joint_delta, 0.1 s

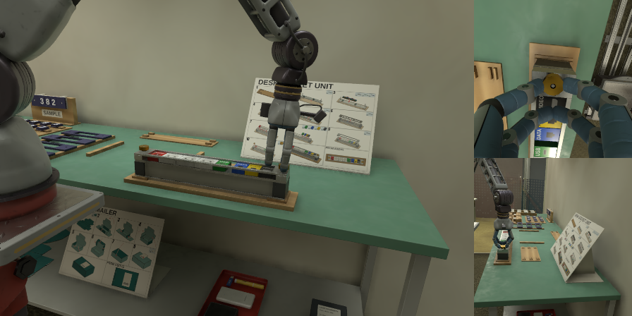R joints 52 34 104 2 45 119, 626 -416 98, -1 7 -100, -99 -13 0, 18, tips 18 -17 146, 18 18 147, -18 5 142, -18 -6 142. Torso joints 392. Base. Camera -63 -524 322, 91 27 -30, 30 -95 4

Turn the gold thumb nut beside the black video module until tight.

R503500501523490684485t500517492i498475489m500489494r500512494 B500500500
